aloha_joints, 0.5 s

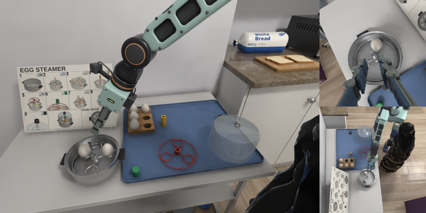R joints 13 51 14 78 -9 20 -6, 771 -28 198, 53 7 -84, 11 -99 -1, 24. Torso joints 367. Base. Camera 485 306 544, 21 -79 -57, -97 -25 0
[0.230, 0.892, 0.244, 1.365, -0.159, 0.349, -0.107, 0.18, 0.367, 0.000, 0.000, 0.000]

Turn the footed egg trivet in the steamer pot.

[-0.155, 0.937, -0.183, 1.350, -0.090, 0.296, 0.389, 0.18, 0.367, 0.000, 0.000, 0.000]
